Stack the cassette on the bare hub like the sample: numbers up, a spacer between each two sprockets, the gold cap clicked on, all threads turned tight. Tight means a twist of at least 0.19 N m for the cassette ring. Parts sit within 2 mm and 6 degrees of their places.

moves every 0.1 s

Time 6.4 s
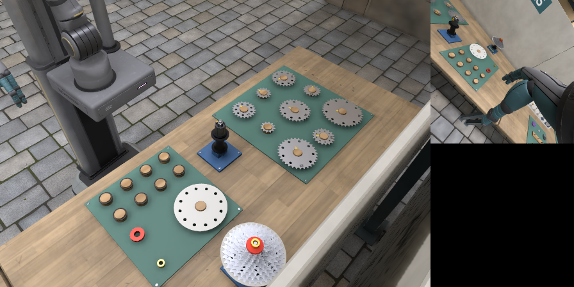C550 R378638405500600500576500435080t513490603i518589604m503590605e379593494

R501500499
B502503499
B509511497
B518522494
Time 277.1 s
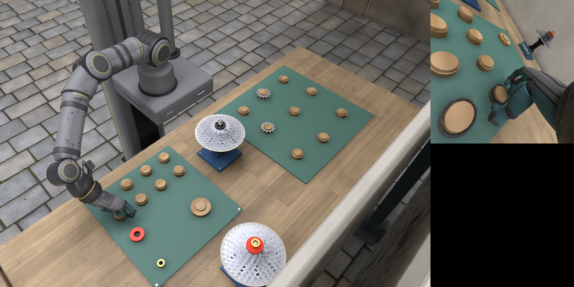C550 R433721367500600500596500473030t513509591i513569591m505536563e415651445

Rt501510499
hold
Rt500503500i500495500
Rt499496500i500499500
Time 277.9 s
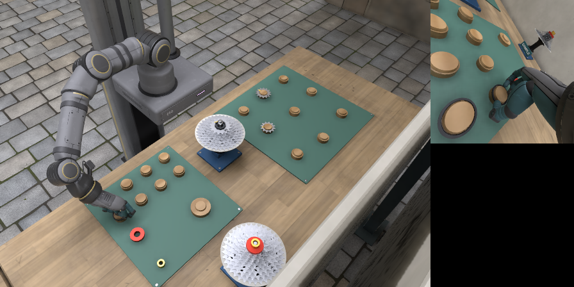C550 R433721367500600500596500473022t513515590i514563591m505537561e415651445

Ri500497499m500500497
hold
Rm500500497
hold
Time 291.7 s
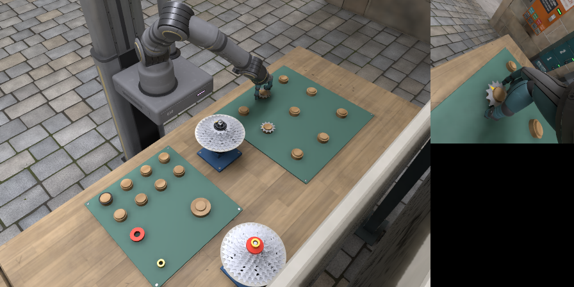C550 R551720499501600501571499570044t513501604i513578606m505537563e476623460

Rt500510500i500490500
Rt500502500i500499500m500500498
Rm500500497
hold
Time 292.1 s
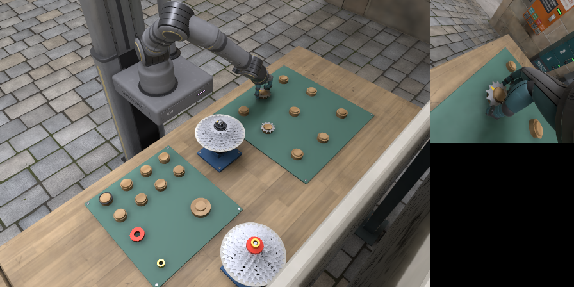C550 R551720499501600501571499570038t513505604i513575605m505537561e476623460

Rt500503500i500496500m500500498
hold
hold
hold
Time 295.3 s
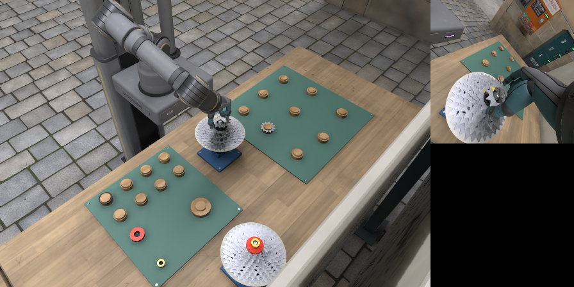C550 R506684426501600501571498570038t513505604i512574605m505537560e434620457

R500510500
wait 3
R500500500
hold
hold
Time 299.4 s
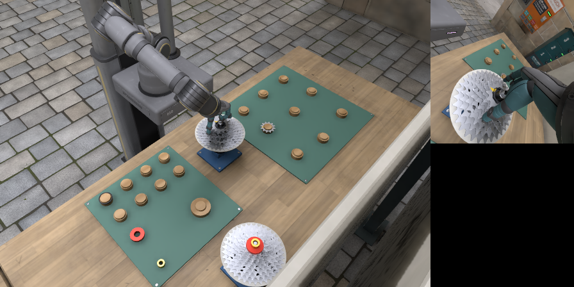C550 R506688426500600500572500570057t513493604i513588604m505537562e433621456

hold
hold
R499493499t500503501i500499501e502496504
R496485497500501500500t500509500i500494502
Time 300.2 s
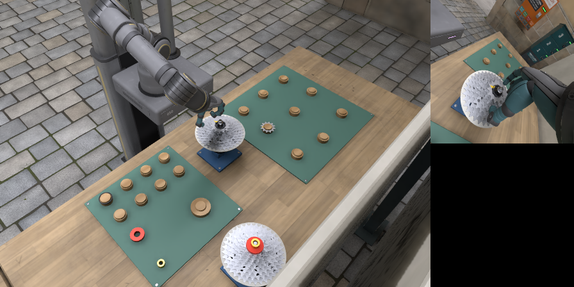C550 R500680423500600500576500565036t513506596i513573597m505537562e431619461

R443491469500517500500t500510498i501490498m500500498e480496517
R440498467500518500500t500501498i500498496m500500501e481499513
R439504467500519500500t500504499i500495498m500500499e480503509
R439508467500519500500t501511498i501490497m500500498e481506505
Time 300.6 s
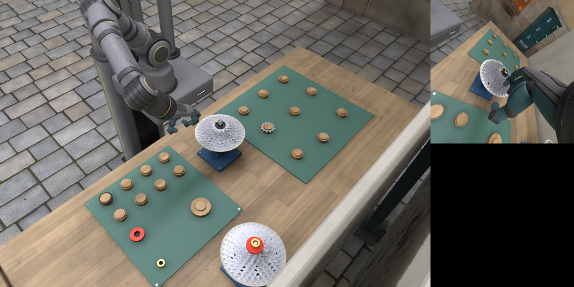C550 R478679411501600500589499546027t513512593i513566594m505537562e425618465

R439513467500519501500t500497498i500503498m500500501e481509501
R440515467500518501500t500501499i500499497m500500501e481512498
R440518467500518501500t499492498i499508498e481515495
R441521468500519500500e482517494
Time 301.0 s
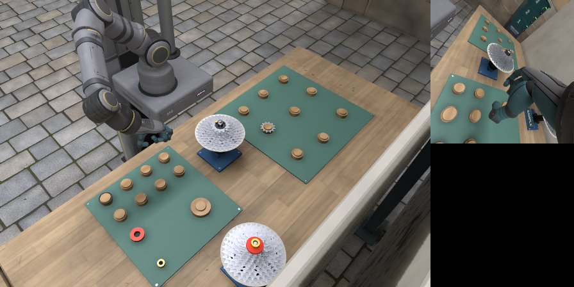C550 R458684400501600500596499527027t513512591i513566591m505537562e418622465

R442524468500519500500
R443526469500519501500
R444529469500518501500t500499500
R446532470500518501500
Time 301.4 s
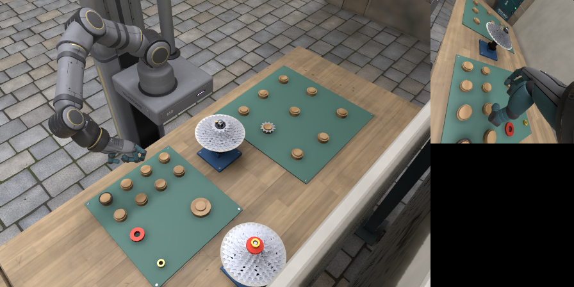C550 R439692390501600501600499506031t513509591i513569591m505537562e412629462

R449536471499518501500
R453539474499518501500
R461541479499516501500
R470540484500512501500
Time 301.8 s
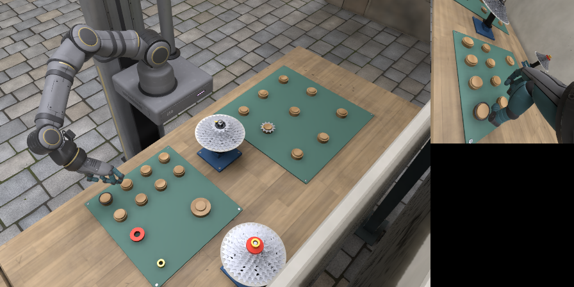C550 R424705382500600500599500486031t513509591i513569591m505537562e407639458

R482534489500507500500
R491526494500504500500
R497516497
R499507499
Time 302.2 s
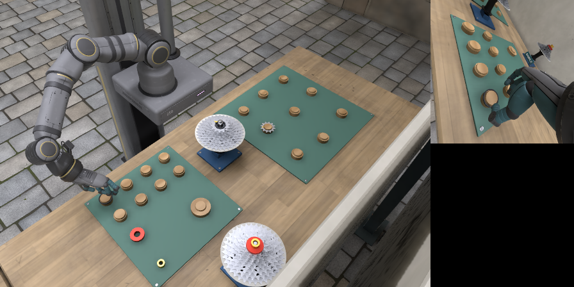C550 R420713380500600500598500481031t513509591i513569591m505537562e405645456

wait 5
R502500500
hold
hold
hold
hold
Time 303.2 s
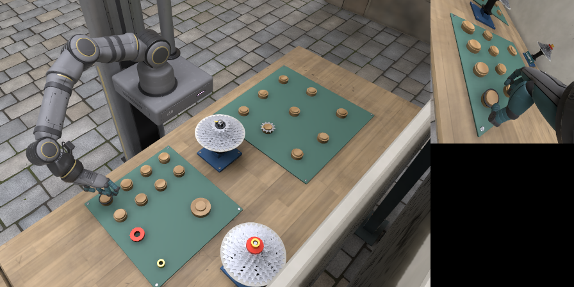C550 R421714380500600500598500481031t513509591i513569591m505537562e405645456

Re503496500
Re508492497
Re513488495
Re514488494
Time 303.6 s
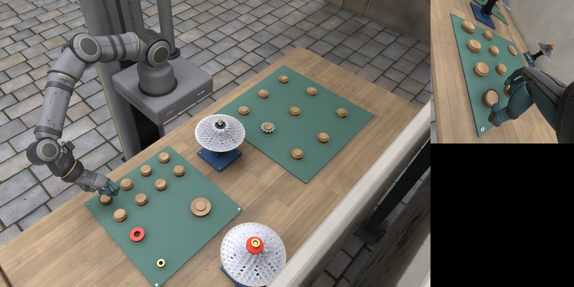C550 R421714380500600500598500481031t513509591i513569591m505537562e407643455

hold
hold
hold
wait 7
R500504501
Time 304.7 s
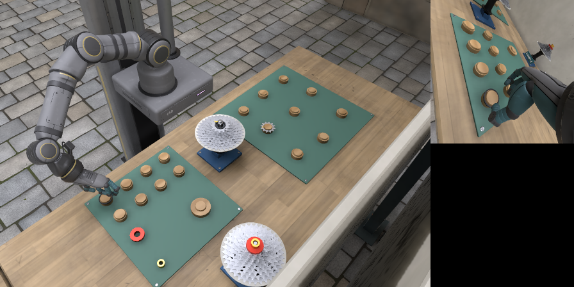C550 R421714380500600500598500481031t513509591i513569591m505537562e409641454

R500509501
R500514501
R500516500e495510500
R500515500e493511501
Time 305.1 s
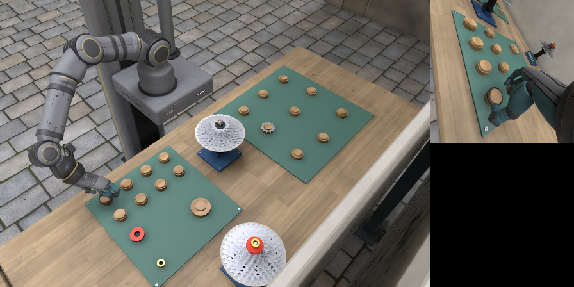C550 R420717380500600500598500481031t513509591i513569591m505537562e408643454

R500513500e493511501
R501509500e495507501
hold
hold
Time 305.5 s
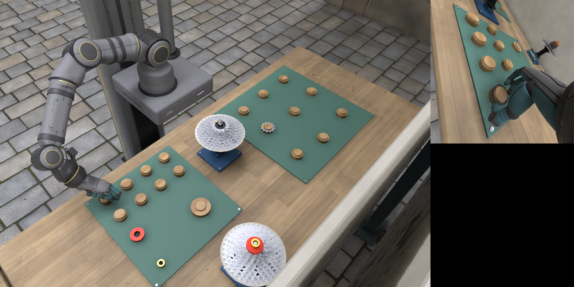C550 R420721380500600500598500481031t513509591i513569591m505537562e407646454

hold
hold
Rt501505500i501495501
hold
hold
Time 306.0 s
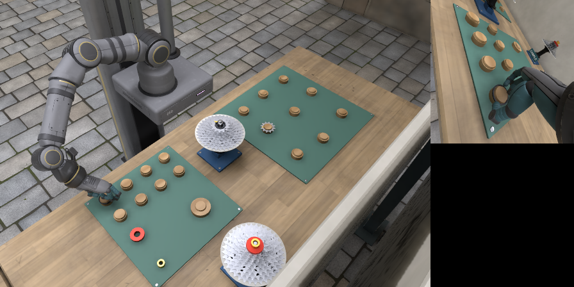C550 R420721380500600500598500481025t513513591i514565592m505537562e406646454

Rt500504500i500495500
Ri500495500
Rt500503500
Rt500499499i500498499
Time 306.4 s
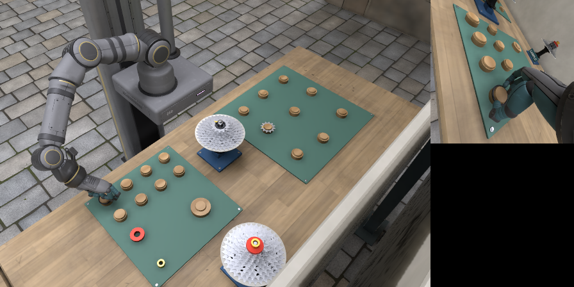C550 R420721380500600500598500481022t513515591i513562592m505537562e406646454

Rt500501499i500497498m500500498
Rm500500497
Rt500503499
Rm500500497
hold
Ri501496499m501500497
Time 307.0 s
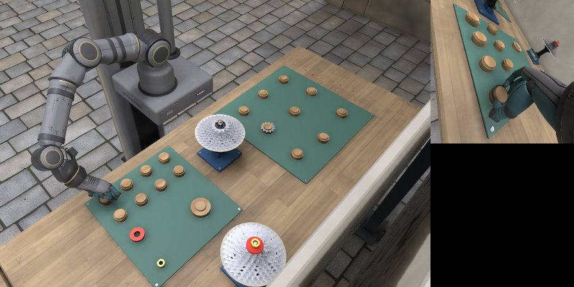C550 R420721380500600500598500481022t513515590i514563591m505537558e406646454

hold
hold
R501496500
R501492500
R500488500e498497505
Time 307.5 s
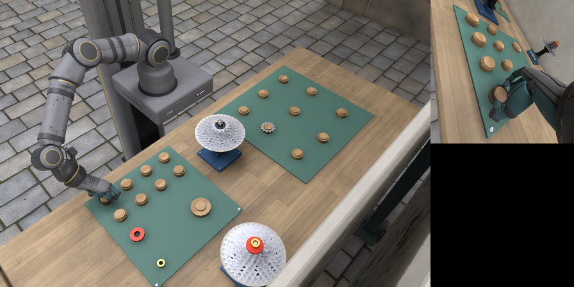C550 R420720380500600500598500481022t513515590i514563591m506537556e407646454

R501486500e496498506
R503481501e495496508
R507475503e495492511
R515467508e494485516
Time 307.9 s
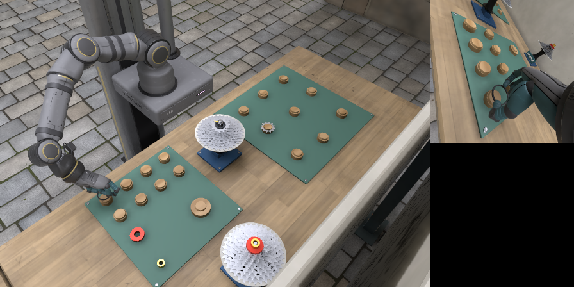C550 R421715381500600500598500481022t513515590i514563591m506537556e405644456

R525460513e497476521
R537457519
R546458524
R552461528
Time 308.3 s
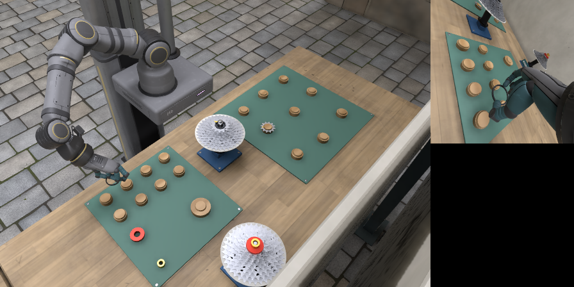C550 R431701386500600500598500481022t513515590i514563591m506537556e405635463

R555465530
R557469531
R559472531e523466524
R560474531
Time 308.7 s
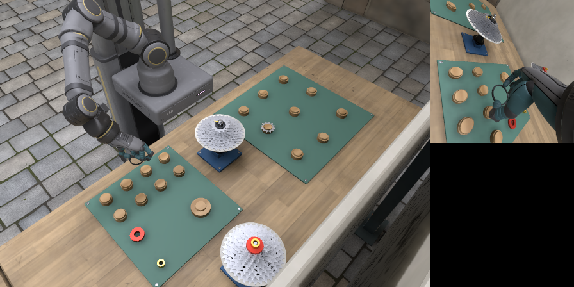C550 R449690396500600500598500481022t513515590i514563591m506537556e411623472

R560476532
R560478532
R561480532
R561483533
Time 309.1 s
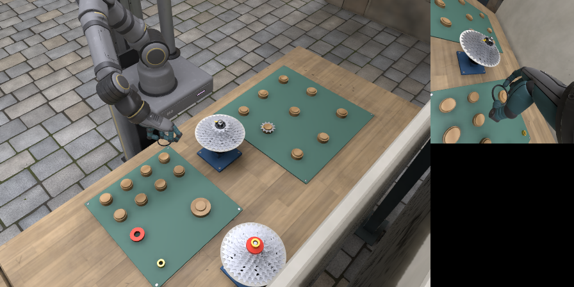C550 R469683406500600500598500481022t513515590i514563591m506537556e419614479

R562485533
R562488533
R562491533
R559496531
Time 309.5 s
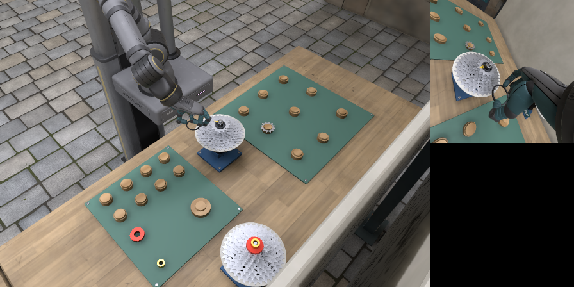C550 R487679415500600500598500481022t513515590i514563591m506537556e428609485

R554502529
R542509523
R530515516500500500500
R517517509
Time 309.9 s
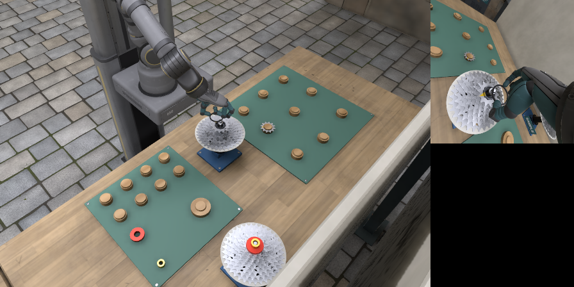C550 R505680425500600500598500481022t513515590i514563591m506537556e434607485

R508518504
R503517501e506500495
R500516499e505500495
R500511499
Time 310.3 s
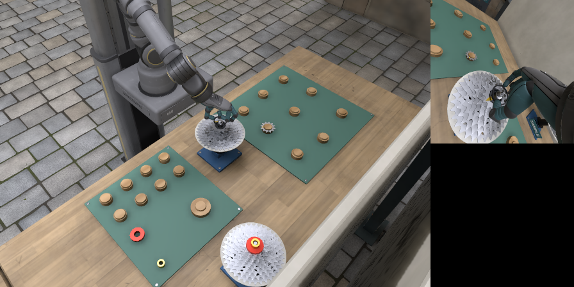C550 R507685426500600500598500481022t513515590i514563591m506537556e436607484

hold
hold
hold
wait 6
R502501499503500504500
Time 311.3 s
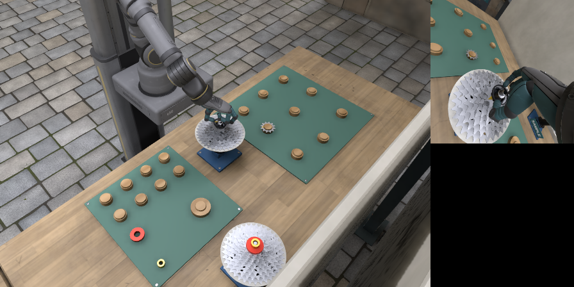C550 R507687426500600500598500481022t513515590i514563591m506537556e437607483

R503502499506500508500
R503503498505500509500
R502502499503500507500
R499502499
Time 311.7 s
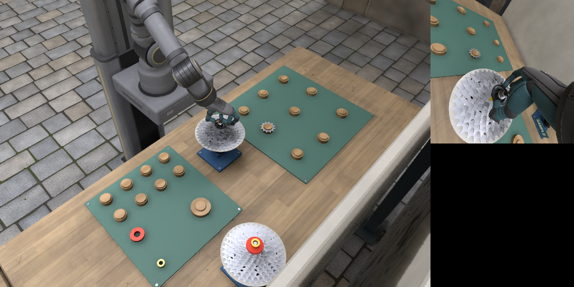C550 R507688426493600505598508481022t513515590i514563591m506537556e442606482

hold
R499502499500500499500
R499502499499500496500
R499502500499500492500
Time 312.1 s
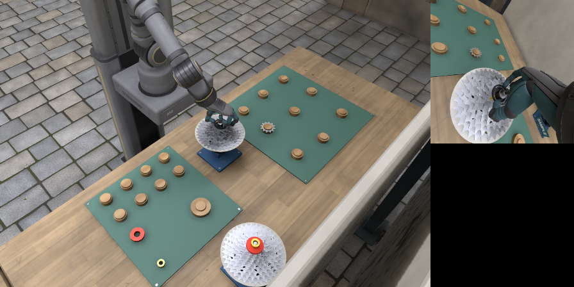C550 R507689426492600505598509481022t513515590i514563591m506537556e442606482

R499501500498500489500
hold
R500500499499500495500
hold
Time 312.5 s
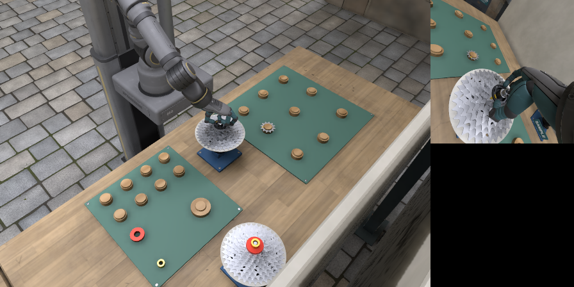C550 R507689426501600503598499481022t513515590i514563591m506537556e437607481

hold
hold
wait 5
Rt500501500i500498500
Rt500501500i500499500
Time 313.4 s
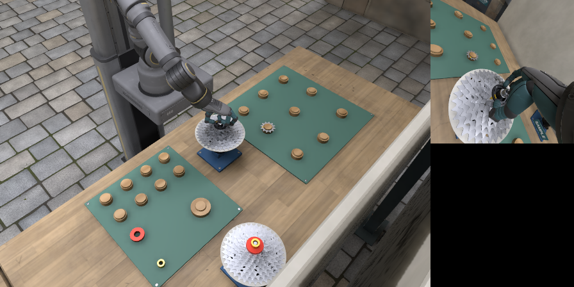C550 R507689426502600503598499481022t514515591i514563592m506537556e436607481

Rt500499500i500501500
Rt500498500i500502500
Rt500497500i500503500
R500500500t498494501i499506500m500500502
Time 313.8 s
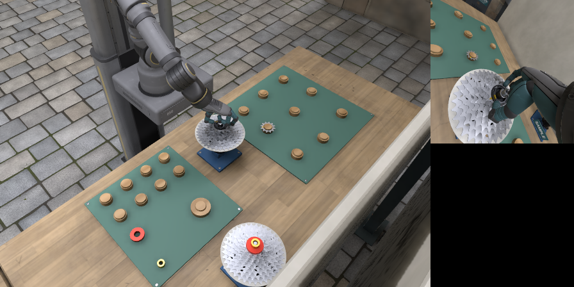C550 R507689426502600503598499481025t514513591i514565592m506537556e436607481

Rt499495501m500500504
Ri499504500m499500505
Rm499500505
Rm499499504
Rm500500503
Rm500501504
hold
Rm500501504
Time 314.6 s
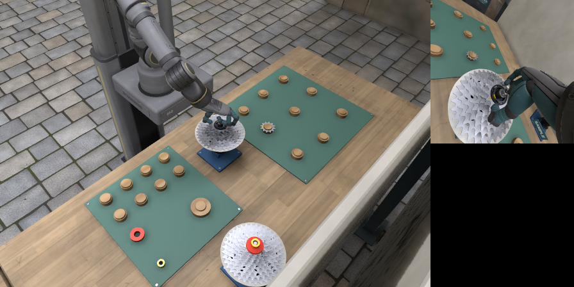C550 R507689426502600503598499481032t513508592i513570592m505537562e436607481

Rm500501504
hold
R501501501500500500500t500501499
R501495502500501500500
R502487502500502500500
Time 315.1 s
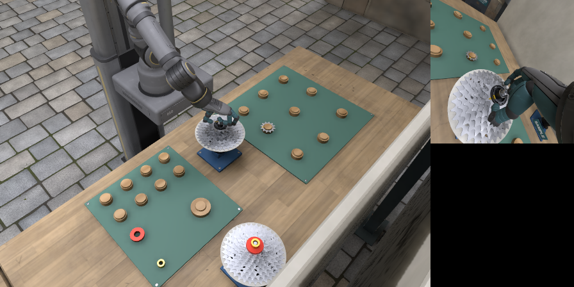C550 R507688426502600503598499481031t513509591i513570592m505537565e436607481

R508476505500506500500
R515469509500510500500m500499498
R528469516499515500500
R539475524499519501500m500499497
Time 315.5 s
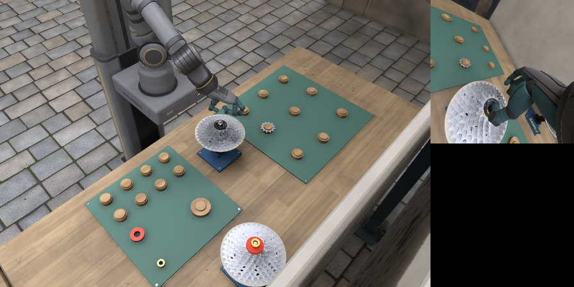C550 R513679429502600502595499469031t513509591i513570592m505537564e438605488

R550488530499521501500
R556501534499523500500m500500499
R558515536500524500500
R556525535500524500500
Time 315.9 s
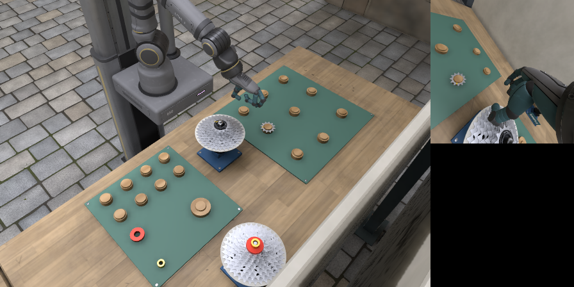C550 R530679440500600501584500445031t513509591i513570592m505536562e446604494

R552535533500524500500
R548544530500524499500
R541551525500525499500
R534557521500524499500
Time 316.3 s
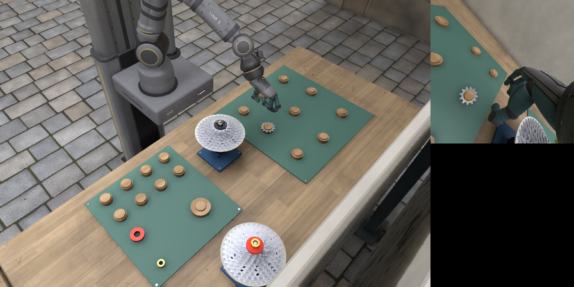C550 R545694449499600501566501425031t513509591i513570592m505536562e462605494

R524556514499522499500
R515552509499518499500
R508541504499513499500
R504530501
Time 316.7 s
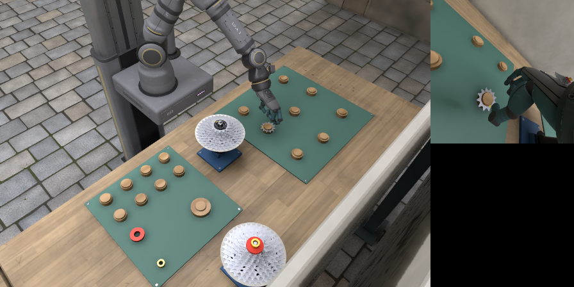C550 R550711453500600500550500414031t513509591i513570592m505536562e479611497

R502517500
R500508499500501500500
hold
hold
hold
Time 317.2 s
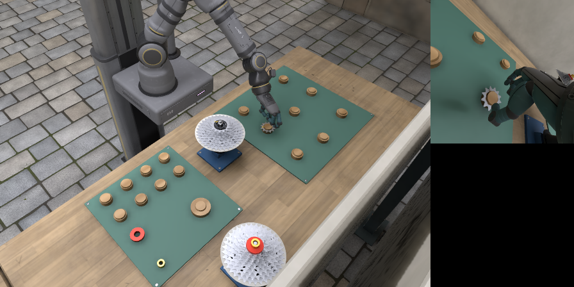C550 R551714453500600500549500413031t513509591i513570592m505536562e483613498

hold
hold
hold
R499500499
hold
hold
R499500499
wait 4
R500504500e504503505
R500509500
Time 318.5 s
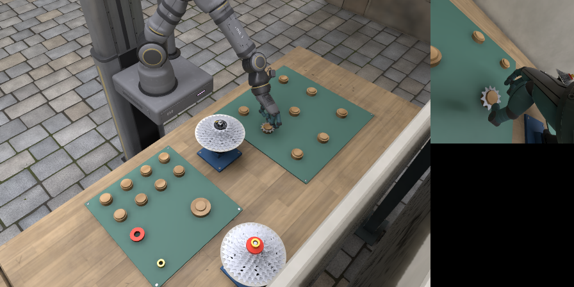C550 R550714452500600500549500413031t513509591i513570592m505536562e483613498

R500514501
R500515500
R499515500
R499513500
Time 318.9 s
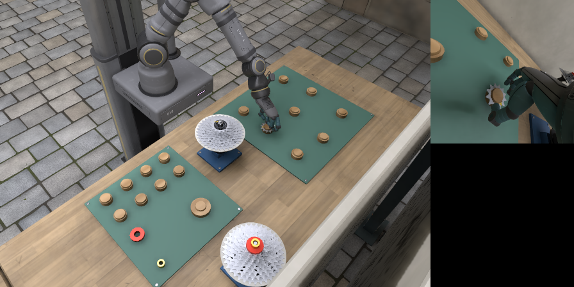C550 R550719453500600500549500413031t513509591i513570592m505536562e487616501

R499509500
R500505500
hold
hold
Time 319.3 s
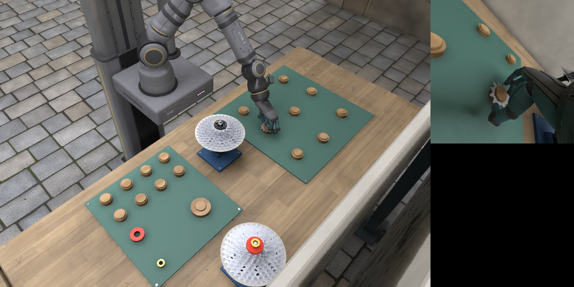C550 R550721453500600500549500413031t513509591i513570591m505536562e489617502

hold
Rt501505500
hold
Rt500504500
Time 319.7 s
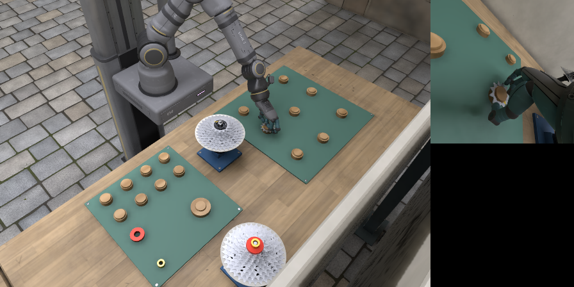C550 R550721453500600500549500413029t513511591i513570591m505536562e489617502

Rt499501500i500497500m500500499
Rt499502499i500495499m500500497
Rt500503499
Rm500500497
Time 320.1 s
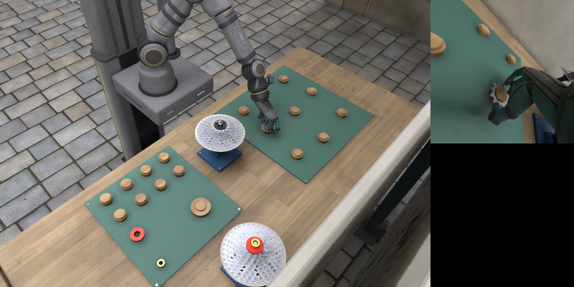C550 R550721453500600500549500413029t513511591i513570591m505536560e489617502

Rm500500497
hold
hold
R500496499m500501498
R500492499
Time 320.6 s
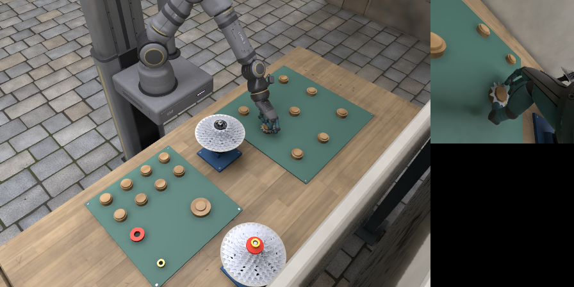C550 R550721453500600500549500413029t513511591i513570591m505537557e488617502

R500488499
R499486499
R498482499500501500500
R496475497500504500500
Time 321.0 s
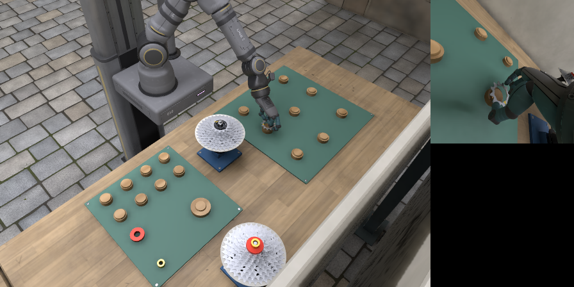C550 R550717453500600500549500413029t513512591i513570591m505538556e485615500

R491465494500509500500
R485456490501514500500
R476451485501519500500
R468448480500522500500
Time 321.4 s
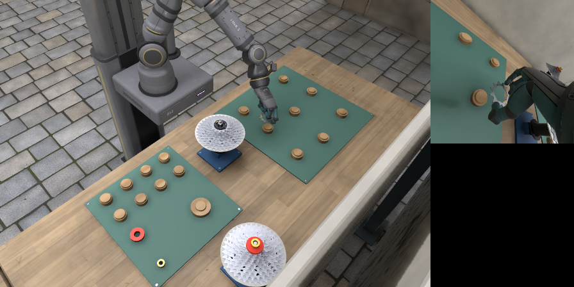C550 R547706451500600500539500408029t513512591i513570591m505538556e476610498

R461450475500523500500
R456453472500524500500
R452458470500524501500
R450462468500524501500
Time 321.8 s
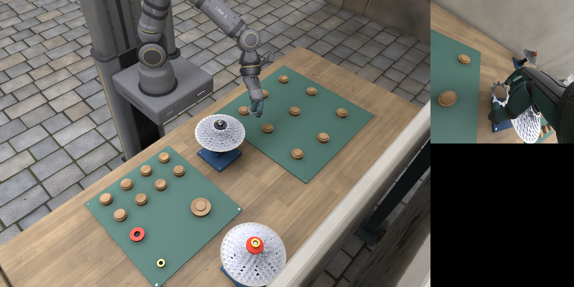C550 R533688442501600500511500401029t513512591i513570591m505538556e463605496

R447468467500524501500
R447474466500523500500
R450483468500521500500
R456493472500518501500
